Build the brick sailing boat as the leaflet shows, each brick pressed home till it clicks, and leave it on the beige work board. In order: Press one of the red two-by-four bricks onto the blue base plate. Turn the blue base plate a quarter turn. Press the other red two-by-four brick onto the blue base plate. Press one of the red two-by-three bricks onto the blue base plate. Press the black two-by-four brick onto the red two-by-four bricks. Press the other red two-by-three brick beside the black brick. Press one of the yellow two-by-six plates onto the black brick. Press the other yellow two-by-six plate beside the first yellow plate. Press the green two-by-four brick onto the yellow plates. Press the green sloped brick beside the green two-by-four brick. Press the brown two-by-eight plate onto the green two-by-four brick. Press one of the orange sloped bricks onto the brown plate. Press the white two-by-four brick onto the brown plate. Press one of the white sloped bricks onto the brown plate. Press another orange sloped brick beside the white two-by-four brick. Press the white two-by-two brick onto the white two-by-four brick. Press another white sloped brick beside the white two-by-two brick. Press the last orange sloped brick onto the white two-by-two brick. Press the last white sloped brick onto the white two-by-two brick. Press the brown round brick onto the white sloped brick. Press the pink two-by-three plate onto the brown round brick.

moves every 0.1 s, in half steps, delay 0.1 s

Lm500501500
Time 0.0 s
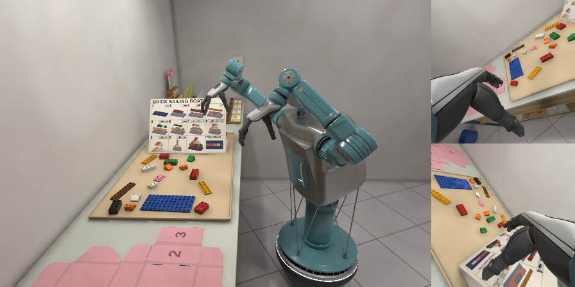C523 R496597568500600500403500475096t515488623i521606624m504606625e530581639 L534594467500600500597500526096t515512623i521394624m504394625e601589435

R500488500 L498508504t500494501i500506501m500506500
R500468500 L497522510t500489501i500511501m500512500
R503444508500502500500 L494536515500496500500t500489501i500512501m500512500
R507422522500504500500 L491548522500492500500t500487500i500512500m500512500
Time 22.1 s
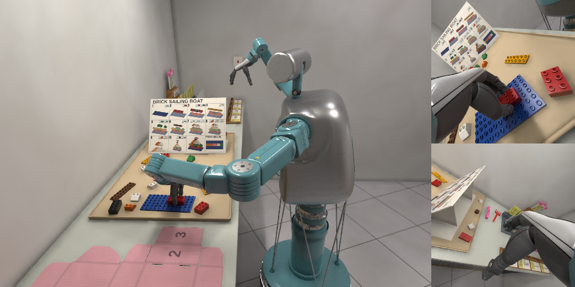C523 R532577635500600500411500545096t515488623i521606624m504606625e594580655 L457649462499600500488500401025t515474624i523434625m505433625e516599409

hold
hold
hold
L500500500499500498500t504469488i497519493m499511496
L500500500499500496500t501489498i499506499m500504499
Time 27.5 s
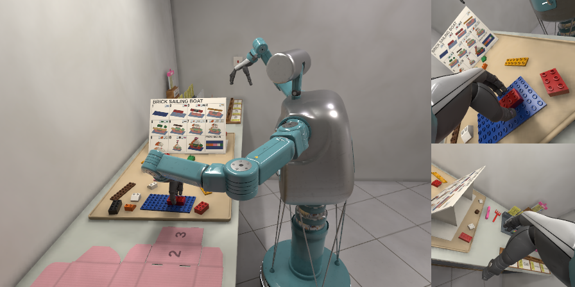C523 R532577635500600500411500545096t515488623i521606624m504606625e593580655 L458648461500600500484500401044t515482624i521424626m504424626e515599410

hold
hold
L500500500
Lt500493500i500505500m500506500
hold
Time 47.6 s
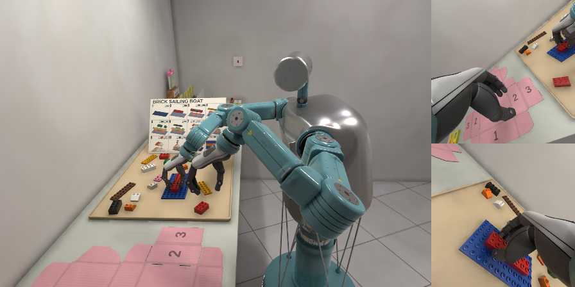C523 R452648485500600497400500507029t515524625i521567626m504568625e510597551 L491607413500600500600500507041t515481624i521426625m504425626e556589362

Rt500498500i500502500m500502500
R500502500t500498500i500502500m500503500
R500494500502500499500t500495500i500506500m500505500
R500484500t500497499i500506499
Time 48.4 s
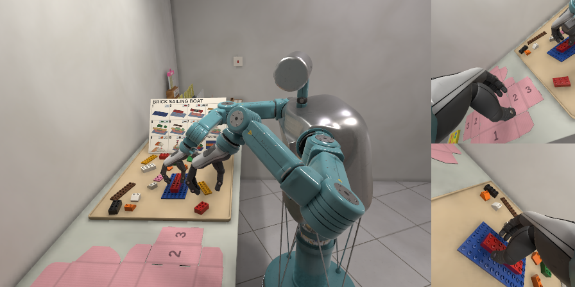C523 R453642485501600500400501507031t515524624i521569626m504571625e510593550 L491607413500600500600500507041t515481624i521426625m504425626e556589362

Rt500512500i500488500m500488500
Rt500504500i500495500m500493500
Rt500503500i500495500m500495500
Rt500503499i500497499m500499500
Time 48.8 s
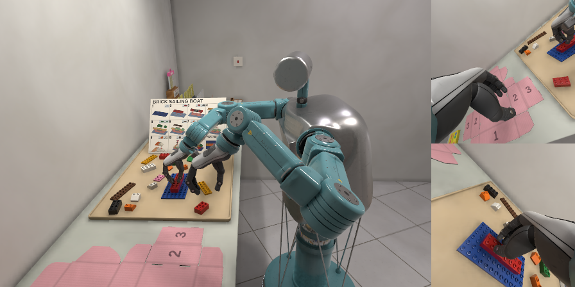C523 R453642485501600500400501507011t515533624i521559625m504560625e510593550 L491607413500600500600500507041t515481624i521426625m504425626e556589362

Rt502515495i499490496m501496498
Rt500501500i500499500m501500500
Rt501510497i500494498m500496499
R500502500t502517492i500489495m500493497
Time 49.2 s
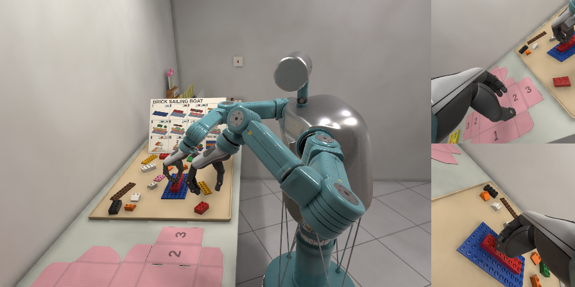C523 R453642486501600500400501507001t516540623i521555624m504558625e510593550 L491607413500600500600500507041t515481624i521426625m504425626e556589362

R500506500t500499500i500501500m499500500
R500514500t500499501i500500501m500501501
R503526500t500492503i499504502m500504503
R504536502t500500501i500499500m500500501
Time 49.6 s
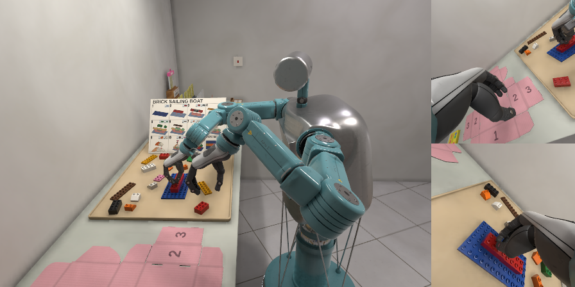C523 R453644485500600500400500507000t515541623i521553624m504555624e510595550 L491607413500600500600500507041t515481624i521426625m504425626e556589362

R507544502t500494502i500505501m500502501
R507546502t500493502m500503501
R504548502t500492503i500505502m500503502
R504544502t500487503i500509502m500507502
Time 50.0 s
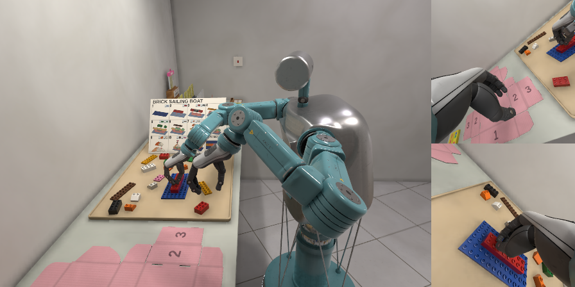C523 R453645486498600499400498507000t515542622i521555624m504556624e510596551 L492607414500600500600500507041t515481624i521426625m504425626e556589362

R500526500t500483503i500512502m500509502
R497504500t500481503i500513502m500511502e501490494
R497484500t500479503i500513502m500510502
R497468500t500497500i500511502m500508502
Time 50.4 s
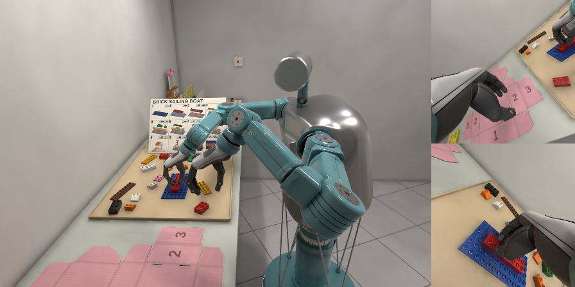C523 R453644486501600500400501507025t515525625i521566626m504565626e510594550 L491607413500600500600500507041t515481624i521426625m504425626e556589362

R500470497t500505499i500499500m500499500
Rt500508499i500495499m500496499
Ri500494499m500495499
hold
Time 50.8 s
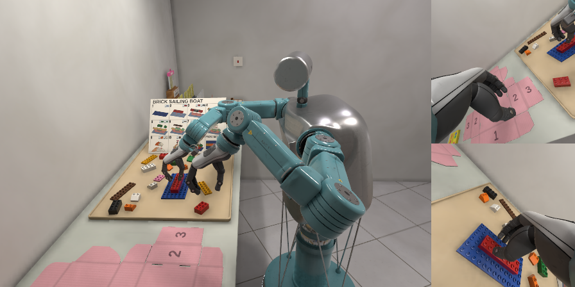C523 R453640485501600500400501507019t515530624i521564625m504564625e510592550 L491607413500600500600500507041t515481624i521426625m504425626e556589362

hold
hold
R500482503 L486510511500504500500t500502500i500498500m500498500
R501458504 L470518523500512500500
R503434510 L459524532500524500500
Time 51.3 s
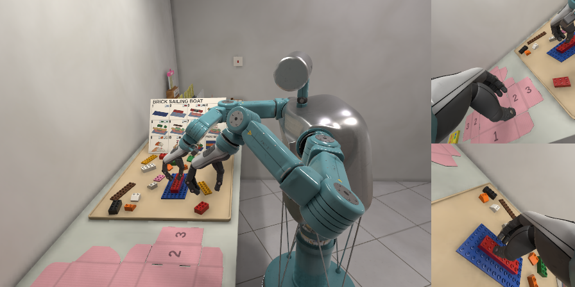C523 R453637486501600500400501507017t515531624i521563625m504562625e510590550 L489608415500600500600500505042t515482624i521425625m504425626e554589363

R509422518500502500500 L456526534500532500500
R518416537500504500500e505454536 L454528535500536500500
R528422556e507452555 L452528537501538502500
R536436573502504499500 L451528538501538502500
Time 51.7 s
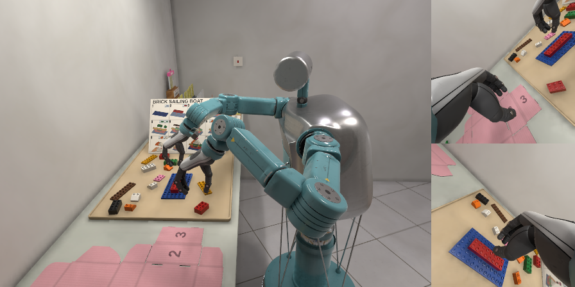C523 R456620492500600500400500509017t515531624i521563625m504562625e511581558 L479614422500600500598500481044t515483624i521424625m504424626e546590365

R542450584 L452528537500538500500
R544460590500504500500 L452528537500538500500
R545462591 L452528537501538502500
R545462591500504497500e531482582 L452526537501538502500
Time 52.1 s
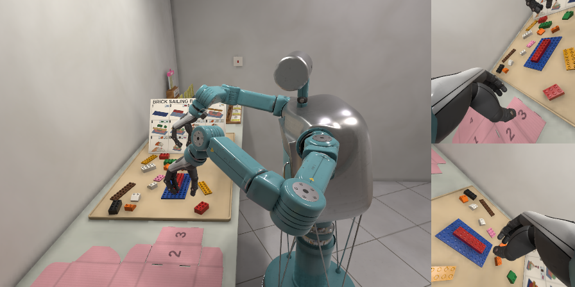C523 R465610510500600500401500511017t515531624i521563625m504562625e515577577 L469620431500600500589500454044t515483624i521424625m504423626e537593370

R546464589500504497500e537482580 L452526537500538503500
R546464589 L452528537498538501500
R545462591502504499500 L452528537500538500500
R545464591 L452528537501538502500
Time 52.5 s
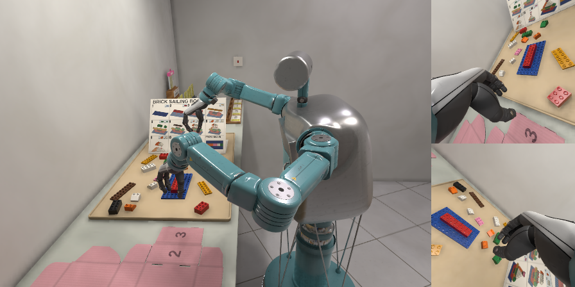C523 R475601529500600500401500514017t515531624i521563625m504562625e524574594 L458626439500600500572500430044t515483624i521424625m504423626e527596378

R545464591500504497500 L454528535501538502500
R545462591 L454528535500538500500
R544462590502504499500e568488566 L452528537498538501500
R544462590e576480560 L452526537498538501500
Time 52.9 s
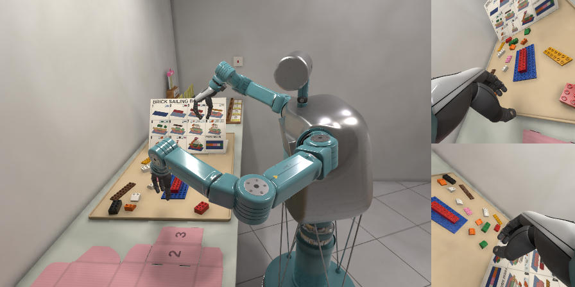C523 R485593549500600500401500516017t515531624i521563625m504562625e537573609 L448632446501600500549500413044t515483624i521424625m504423626e516599390

R544462590500504500500e576492555 L451526535500538503500
R544462590499504498500e571504549 L451526535501534502500
R544464590 L457526533500528500500
R546462589502504499500 L475516520498518501500
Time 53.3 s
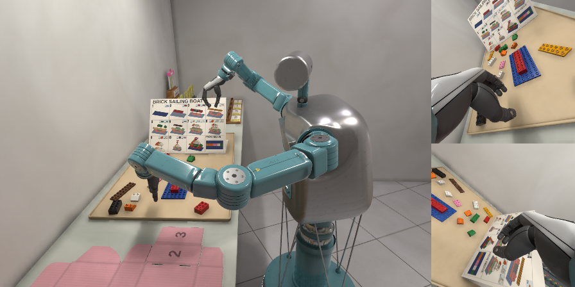C523 R495585568500600500402500519017t515531624i521563625m504562625e553573620 L438638454501600501524501403044t515483624i521424625m504423626e505599409

R544464587
R540466575500504500500
R531474560
R516486533
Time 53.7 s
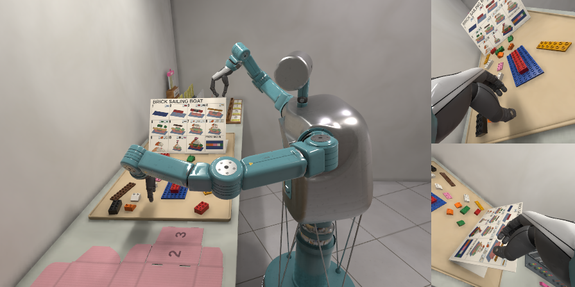C523 R504578585500600499402500521017t515531624i521563625m504562625e563576625 L436639456500600500519500402044t515483624i521424625m504423626e504599412

hold
hold
hold
B500499499
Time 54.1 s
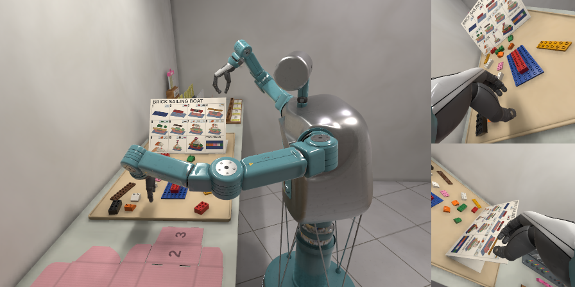C523 R505576588501600500402501521017t515531624i521563625m504562625e564576625 L436639456500600500519500402044t515483624i521424625m504423626e504599412

B502493496
B506483490
B510471482
B513459475
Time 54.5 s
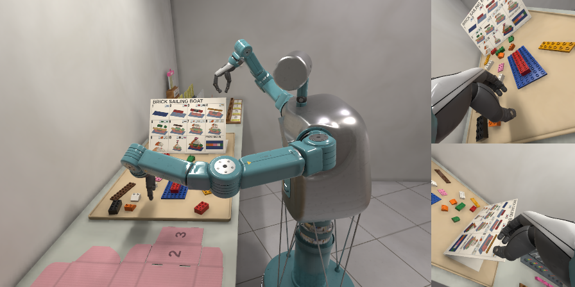C523 R506576595500600500403500523017t515531624i521563625m504562625e566576633 L434639464500600500517500401044t515483624i521424625m504423626e500599422

B515450470
B516445467
B517442465
B518442464
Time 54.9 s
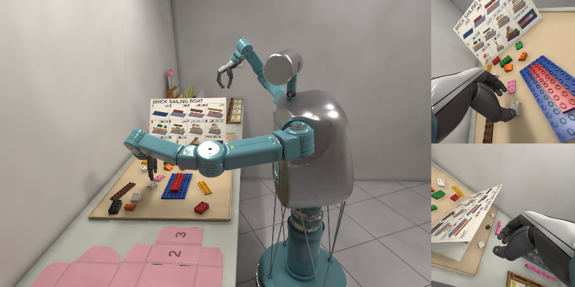C523 R511576627501600500405501533017t515531624i521563625m504562625e576576661 L427639504500600500507500400044t515483624i521424625m504423626e489599458

B517444465
R500500500 B515449468
B513456473
B511466479
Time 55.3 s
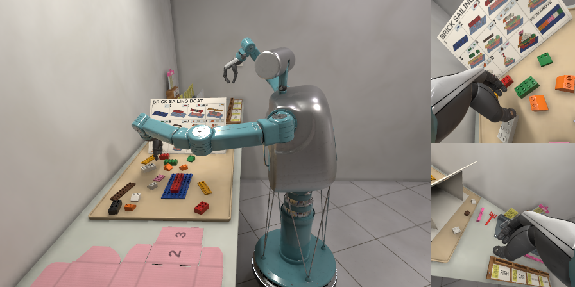C523 R521577662500600499409501542017t515531624i521563625m504562625e588576687 L425639548500600500497500400044t515483624i521424625m504423626e481599493

B507478486
B503490494
hold
hold
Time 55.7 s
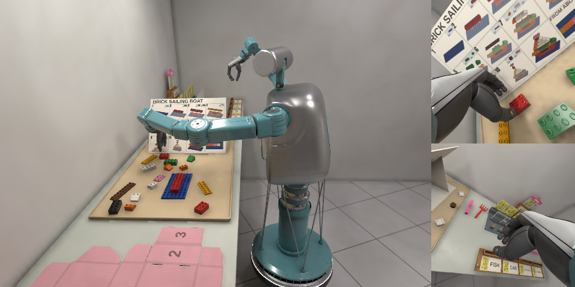C523 R525577673500600499411501546017t515531624i521563625m504562625e591576694 L425639563500600500493500400044t515483624i521424625m504423626e480599503

hold
L500500503
hold
hold
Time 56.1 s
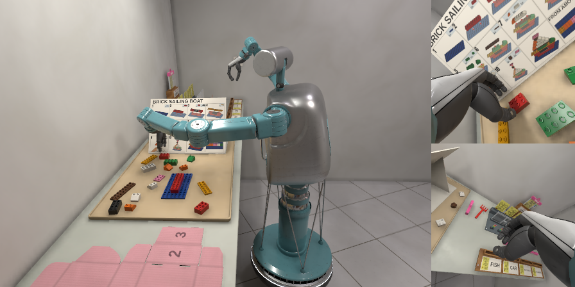C523 R525577673500600500411501545017t515531624i521563625m504562625e591576693 L425639562500600500493500400044t515483624i521424625m504423626e480599502

L500522500
L501542502
L503546500
L503538500t501496500i500503500m500503500
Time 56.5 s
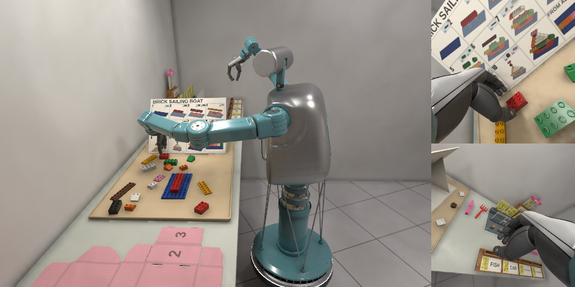C523 R525576673500600500411501545017t515531624i521563625m504562625e591576693 L425644562500600500493500400044t515483624i521424625m504423626e480603502

L501528502t501494500i500505500m500506500
L500520500
L500510500t500495500i500505500m500506500
L500504500t500496500i500505500m500506500
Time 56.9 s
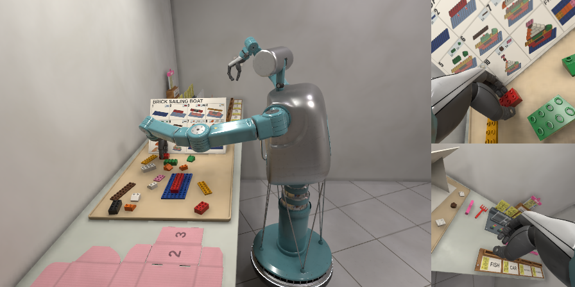C523 R525576673500600500411501545017t515531624i521563625m504562625e591576693 L425650563500600500493500400034t515478624i521429625m504429626e480605502

Lt500496500i500505500m500506500
Lt500501500i500505500m500501500
Lt500496499i500502499m501502499
Lt500490498i500504499m501503499
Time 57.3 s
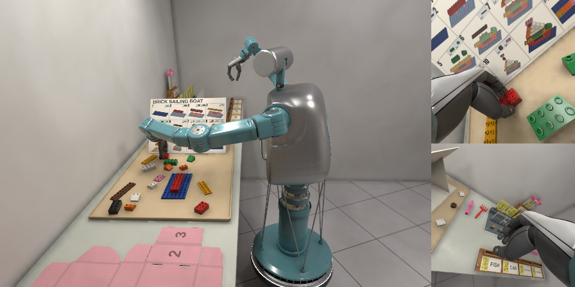C523 R525576673500600500411501545017t515531624i521563625m504562625e591576693 L425650563500600500493500400029t515477625i521433626m504432626e480605502

Lt501484496i500507498m500505498
L502496499500498500500m500505498
L503480498500492500500t501485497i499509498m500506498
L504462492500486500500
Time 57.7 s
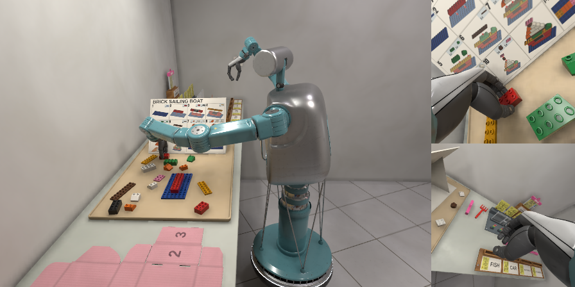C523 R525577673500600500411501545017t515531624i521563625m504562625e591576693 L425650562500600500495500400027t515474624i521432625m504433626e480605500

L510460477500476500500
L518470464500466500500
L523482455502462499500e522494407
L526488452502462499500
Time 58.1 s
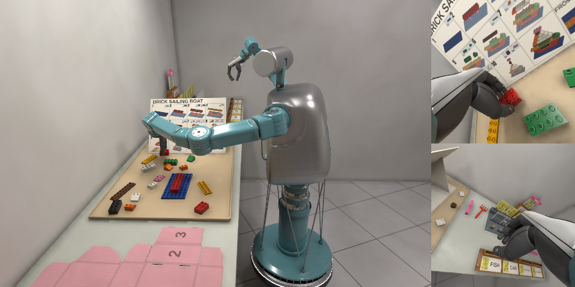C523 R525576673500600500411501545017t515531624i521563625m504562625e591576694 L428642557499600500515500401027t515474625i521433625m504433626e483603485

L526492452500462500500
L526496452500462500500
L526498452500462497500
L525500450500462497500
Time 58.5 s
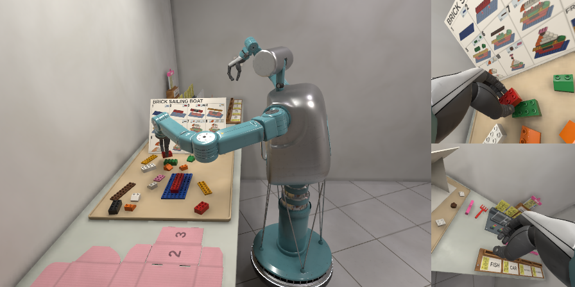C523 R525576673500600500411501545017t515531624i521563625m504562625e591576694 L433641546499600500542500409027t515474625i521433625m504433626e490602469

L525500450500462497500
L525498453500462500500
L525498453500462500500
L526498452499462498500
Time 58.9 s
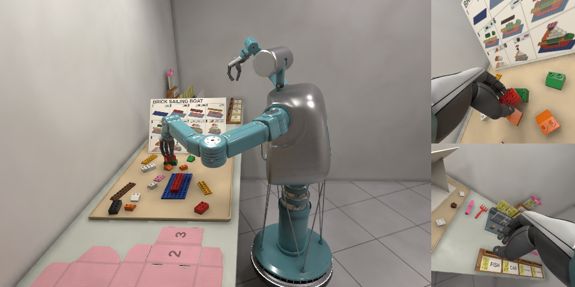C523 R525576673500600500411501545017t515531624i521563625m504562625e591576694 L439641536500600500566500425027t515474625i521433625m504433626e497600458

L525498450499462498500
L523498452500462500500
L523500452500462500500
L526500452500462500500
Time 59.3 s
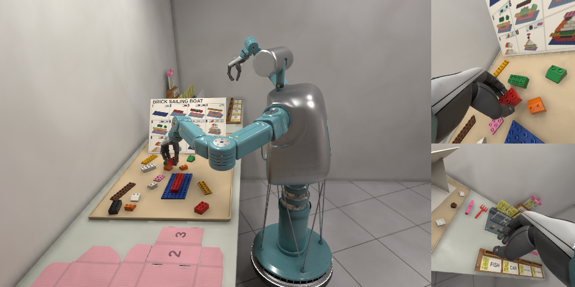C523 R525576673500600500411501545017t515531624i521563625m504562625e591576694 L444640525500600500585500447027t515474625i521433625m504433626e505599450

L526498452499462498500
L526498452500462497500
L523500452500462500500
L523500452500464500500
